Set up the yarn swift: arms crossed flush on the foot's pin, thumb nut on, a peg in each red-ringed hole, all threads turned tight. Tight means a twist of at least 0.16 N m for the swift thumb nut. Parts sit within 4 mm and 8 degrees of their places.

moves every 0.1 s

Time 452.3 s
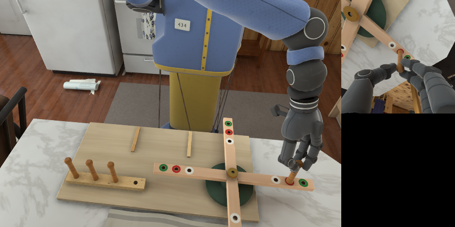C546 R586647347517595473584500554006t500486675i515515677m485513676e475530409

hold
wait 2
R501500501t500510496i500490497m500492497
Rt500501500i500499500m500499500
Rt500499500i500501500m500501500
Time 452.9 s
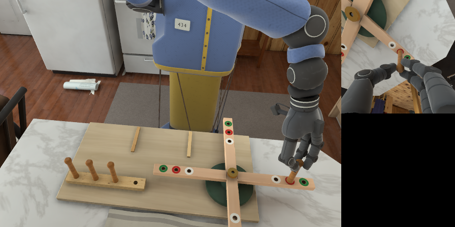C546 R586646347517595473584500554007t500485676i515516678m485514677e475530410

Rt500498500i500503500m500502500
Rt500497499i500503499m500504499
Rt500492500i500506500m500507500
Rt500491500i500507500m500509500
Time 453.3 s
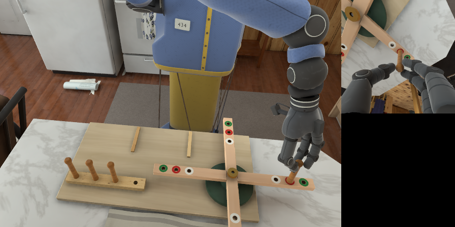C546 R586646347517595473584500554016t500481675i515520677m485519677e475530410

Rt500494501i500505500m500506501
Ri500502500
hold
Rt500499500
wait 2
R499486503t500498500i500502500m500502500
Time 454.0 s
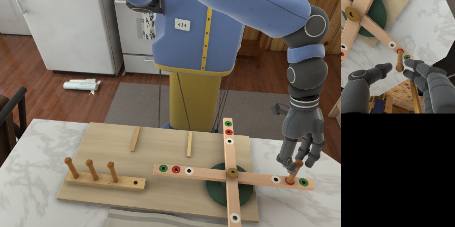C546 R586646347517595473584500554028t500474676i515525678m485524678e475530410

R496473505
R485472507500501500500
R472481507500503500500e475484511
R457493505500504500500e464488510
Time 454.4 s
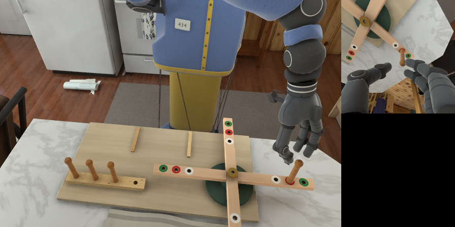C546 R579636350517595473585500553032t500472676i515527678m485526678e468524414

R447501504500505500500e456493508
R444506504500505500500e453497508
R444505504500505501500e453497509
R444505505500505501500e454498511
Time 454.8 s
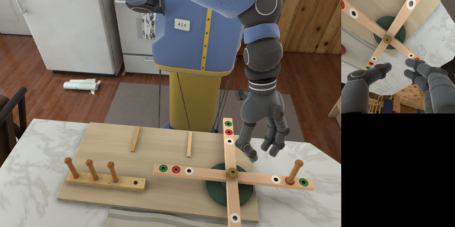C546 R556637351515595471588500547032t500472676i515527678m485526678e448522417

R445505505500506501500e455498513
R445506505501507500500e456499514
R446505505501507500500e457500515
R446506505500507501500e458501516
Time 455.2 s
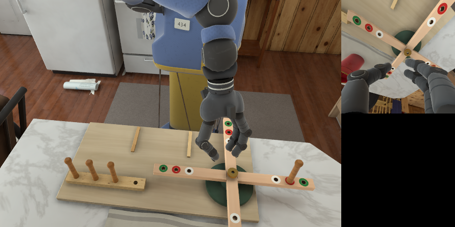C546 R532639353513595470592499538032t500472676i515527678m485526678e429522423

R446506505500506501500e459502518
R445505504500506501500e458502520
R445505504500507501500e458503521
R445505505500507501500e459504522
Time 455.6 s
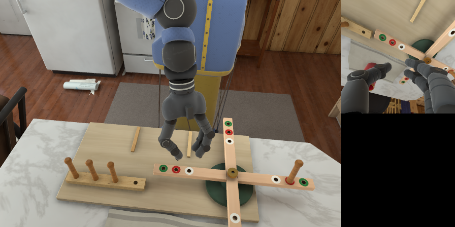C546 R508642354510594469596500529032t500472676i515527678m485526678e411524430

R445505504500507501500e460505523
R445505504500507500500e461505525
R445505505500506500500e462506526
R445505505500505501500e462508527
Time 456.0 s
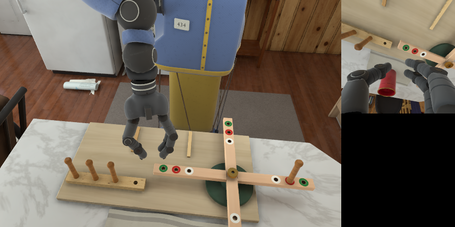C546 R484643356507594468598499520032t500472676i515527678m485526678e393527441

R445505505500505501500e464510527
R446505504500506501500e465510528
R448505504500506501500e468510527
R460509502500504501500e476510519
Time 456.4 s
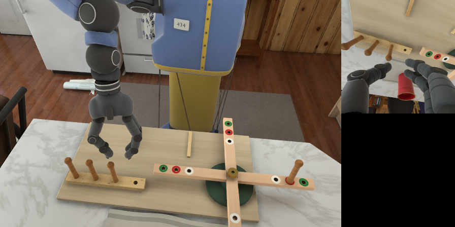C546 R460646357504594467599500512032t500472676i515527678m485526678e378532452

R475512499500503501500e486508509
R490509498
hold
R502500501
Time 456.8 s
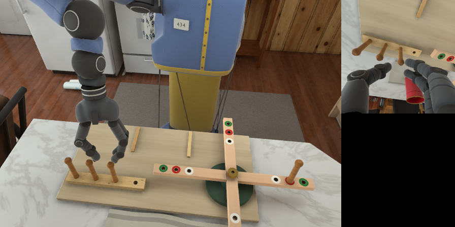C546 R453649357503594467600500510032t500472676i515527678m485526678e375534454

R501500502
hold
hold
R502500500
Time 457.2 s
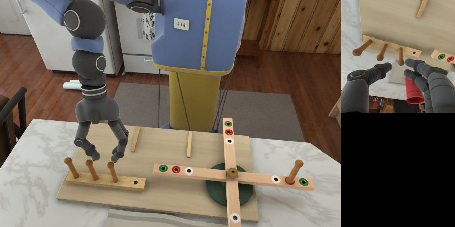C546 R453649357503594467600500510032t500472676i515527678m485526678e375534454

hold
hold
R502500501
hold
hold
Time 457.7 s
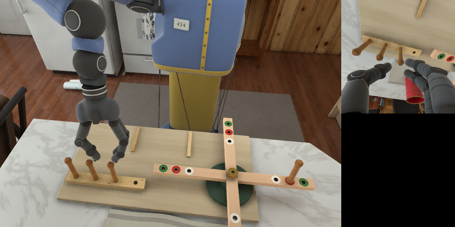C546 R454649357503594467600500510032t500472676i515527678m485526678e375534453

R502507499
R503514497500499500500
R503518495
R502517495t500504500i500497500m500497500
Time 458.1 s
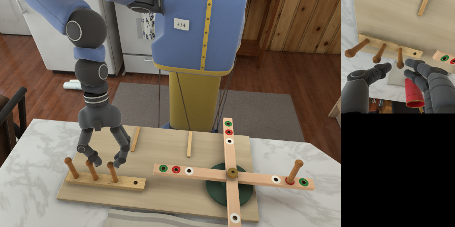C546 R454655355503594467599500511032t500472676i515527678m485526678e375537451

R502512497t500511500i500489500m500489500
R502508499t500511500e500502499
R502504500t500506500i500493500m500494500e500499501
Rt500507498i500495499m500495499
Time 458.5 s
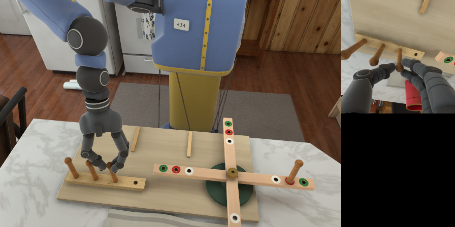C546 R454657354503594467599500511012t500482677i515517678m485517678e376538449

Rt500516493i500489496m500488496
R501501501t500525487i500481491m500481491
Rt500524487i500480491m500481491
Rt500523488i500480491m500481491
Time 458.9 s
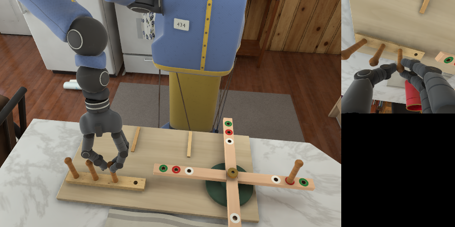C546 R454658354503594467599500511006t500486675i515516677m485514677e376538449

R501498501i500479492m500481492
R501488501
R502477501t500523488
R506471503
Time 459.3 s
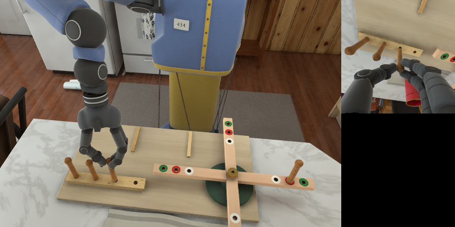C546 R455651354503594467599500511006t500486675i515515677m485514677e376536450

R513472506500499500500e505483509
R527477511500496500500e511482504
R540483516500494500500t500522489i500480491e516483498
R547488519500495500500e519484493
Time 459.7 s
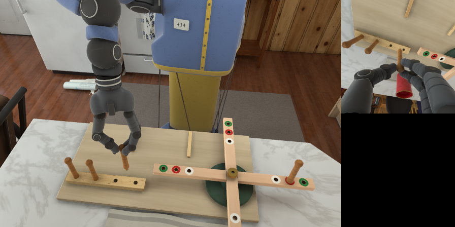C546 R467642359505594467599500516006t500486675i515515677m485514677e380529451

R549491521500495500500e521485491
R551493521501494500500e522487490
R550496522501493500500e523489489
R550497521500493500500e523489488
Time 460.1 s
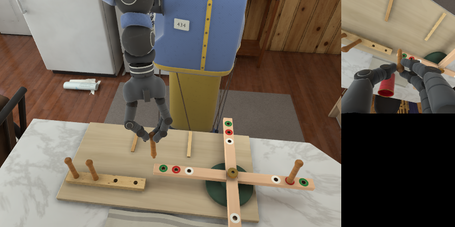C546 R487639368507594468597501525006t500486675i515515677m485514677e391523446

R550498521500493500500e524489488
R551500521501492500500e526490487
R551501521501492499500e527491488
R551500521501493499500
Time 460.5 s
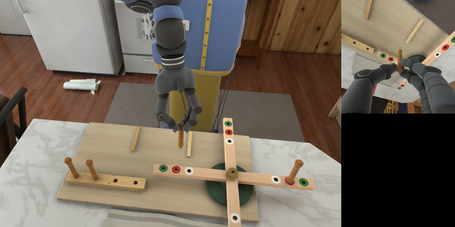C546 R508639377511595470594500535006t500486675i515515677m485514677e404519440

R550499522500493500500t500521490m500482492
R550500522500493500500e530491488
R550500521501493499500e532491490
R550498521501494499500
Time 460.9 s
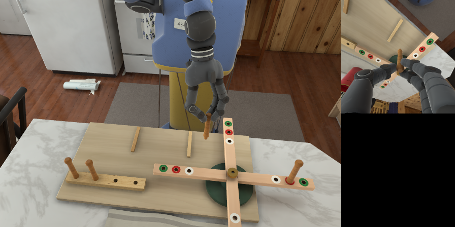C546 R529639385514595471590500544006t500486675i515515677m485514677e420515433

R549498521500494500500
R547497520500494500500
R541498518500495499500e528493495
R527502513501497499500e518495498
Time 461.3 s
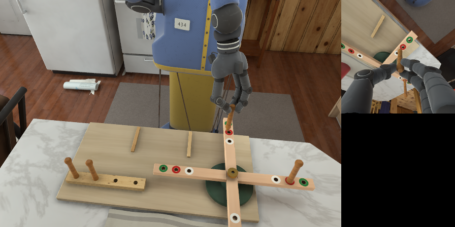C546 R547637393516595472586501550006t500486675i515515677m485514677e435512429

R514505507500498500500e507500498
R505509502e500504497
R502510501e498504497
Re497502498
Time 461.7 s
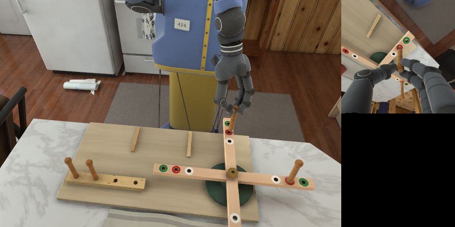C546 R549641394516595473586501551006t500486675i515515677m485514677e439513427

R502502501500500499500
hold
R501501501500500500500
R501501501
R500502502
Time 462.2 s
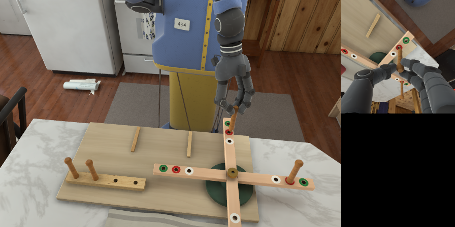C546 R549641394516595473586500551006t500486675i515515677m485514677e438514427

R498503502
R499504502
R500504501
R501504501
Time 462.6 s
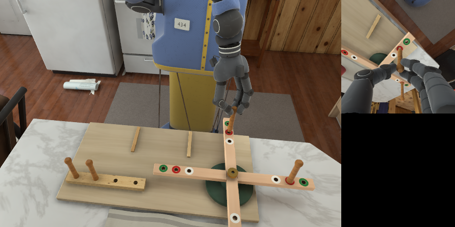C546 R548642394517595473586500551006t500486675i515515677m485514677e437514426

R502505501
R502506501
R501506501t500520491m500483493e500499501
R501504501
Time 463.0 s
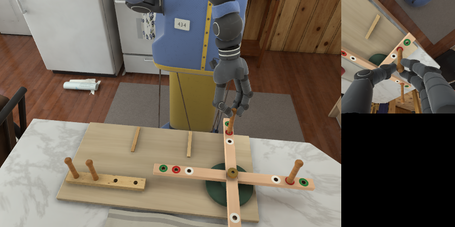C546 R548644394516595473586500551006t500486675i515515677m485514677e438515425

hold
Ri500481491
hold
Rm500484493
R501504501t500519491
R501507501
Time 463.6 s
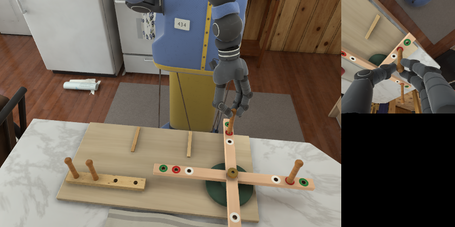C546 R548644395516595473586500551006t500486675i515515677m485514677e438515425

R501509501
R502510501
R502510501
R501508501
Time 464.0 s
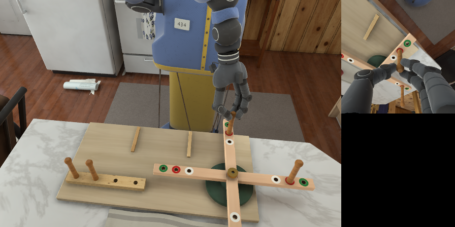C546 R548647395516595472586500551006t500486675i515515677m485514677e439517423

R501505501
hold
R501501500
R501498500
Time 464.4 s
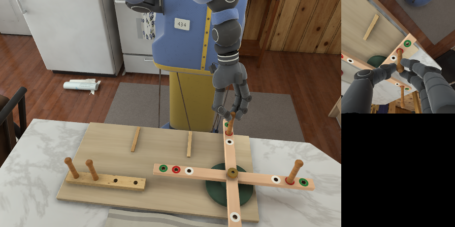C546 R548648394516595472586500551006t500486675i515515677m485514677e439517423

R501496501
R501496501
R501497501
hold
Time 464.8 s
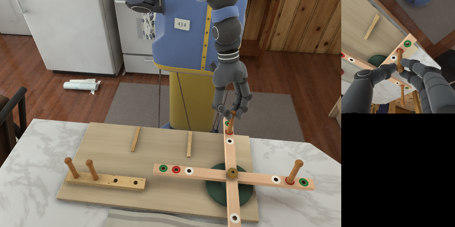C546 R548646394516595472586500551006t500486675i515515677m485514677e439517424

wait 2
Rt500510496i500490496m500492497
Rt500499500i500499500m500499500
Rt500499500i500501500m500501500
Rt500498500i500503500m500503500
Rt500497500i500504500m500504500
Rt500493500i500507500m500507500
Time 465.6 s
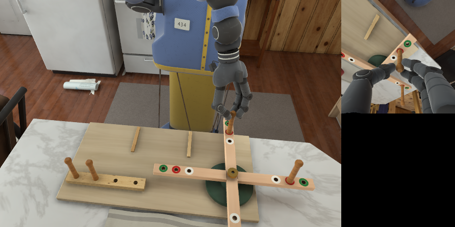C546 R548646394516595473586500551013t500482676i515518678m485517677e439517424

Rt500492500i500507500m500508500
Ri500504500m500505500
Rt500497501
hold
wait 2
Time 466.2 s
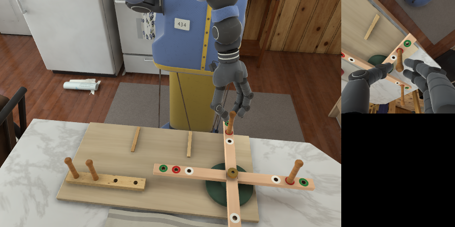C546 R548646394516595473586500551027t500474677i515524678m485524678e438517424

R500487503t500498500i500502501m500503501e494488513
R497474504
R487472502500502500500i500502500
R475482497500504500500
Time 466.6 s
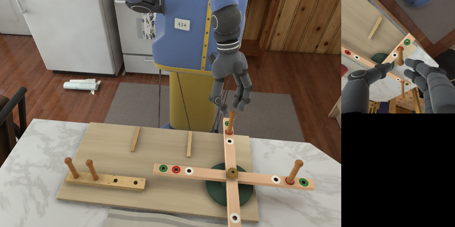C546 R546638395516595472586500550031t500472677i515526678m485526678e434512430

R462494490500505500500e464499517
R453503485500506501500e460504515
R449506483500507501500e456508515
R449506484499506500500e456510517
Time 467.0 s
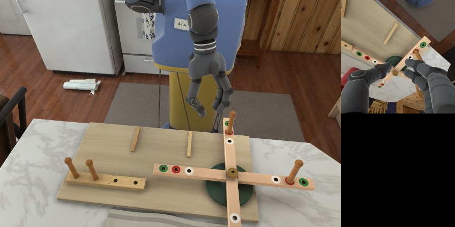C546 R527637389514595471590500543032t500472677i515526678m485527678e418514435

R450506484499507500500e458509518
R450506484499509501500e462509517
R450506484499510501500e464509518
R449506484499510501500e464510520
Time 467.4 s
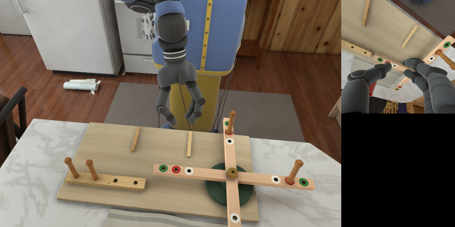C546 R507639383511594469594500534032t500472677i515526678m485527678e401519442

R449506484499509501500e464511520
R449506484500508501500e466512520
R449506483500509501500e467512520
R450506484499509501500e470512520
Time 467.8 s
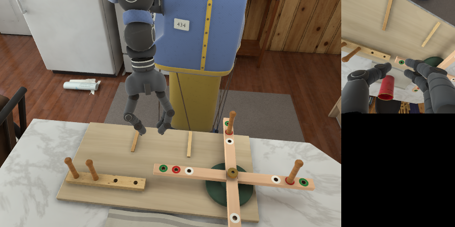C546 R482642375507594468598500520032t500472677i515526678m485527678e387525449

R449506484499509501500e471512520
R449505484499509500500e472512521
R450505485499508500500e473513520
R449506484499507501500e475514519
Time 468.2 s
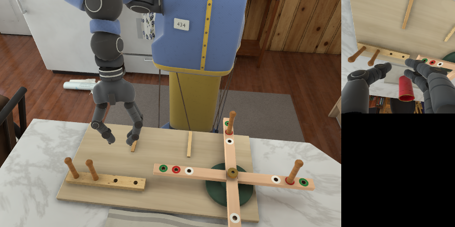C546 R460644368503594466600499508032t500472677i515526678m485527678e375531457

R449506484499507501500e477514518
R452506485499507501500e481513516
R464509487499505501500e486511510
R478512490499503501500e493509503
